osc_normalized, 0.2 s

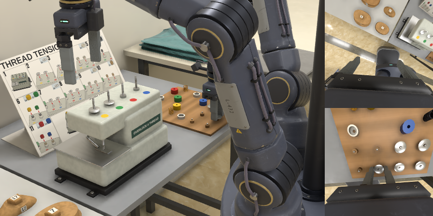R 282 -421 29, 0 0 -100, -35 -94 0, 29. L 424 222 430, 0 0 -100, 0 -100 0, 110. Base. Camera -12 1118 808, 27 -86 -43, -96 -28 -3

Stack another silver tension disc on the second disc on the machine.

[-0.001, 0.001, 0.058, 0.000, 0.000, 0.000, 0.62, 0.000, 0.000, 0.000, 0.000, 0.000, 0.000, -1.00, 0.000, 0.000, 0.000]
